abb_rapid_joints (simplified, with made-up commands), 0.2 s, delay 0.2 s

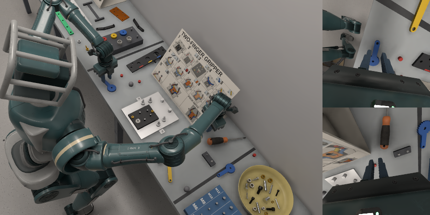R joints 108 37 -115 57 -71 87 -154, 591 -336 906, 0 -1 -100, -16 -99 1, 13. L joints 121 44 -126 126 -79 67 -8, 357 172 841, 0 0 -100, 99 16 0, 28. Torso joints 278. Base. Camera -42 -629 1995, 39 38 -84, 81 -57 13
T_ROB_R: MoveAbsJ [108.2,36.7,-115.3,56.9,-70.6,86.8,-154.3], v10, fine, tool0;
T_ROB_R: g_MoveTo 13.4;
T_ROB_L: MoveAbsJ [121.0,43.9,-126.0,126.2,-79.3,66.7,-7.5], v10, fine, tool0;
T_ROB_L: g_MoveTo 28.4;
Set_torso [278.1];
Set_base [0.0,0.0,0.0];

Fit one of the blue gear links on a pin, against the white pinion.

T_ROB_R: MoveAbsJ [108.2,36.7,-115.3,56.8,-70.5,86.8,-154.4], v10, fine, tool0;
T_ROB_L: MoveAbsJ [119.2,43.1,-126.6,126.1,-81.3,65.4,-6.1], v40, fine, tool0;
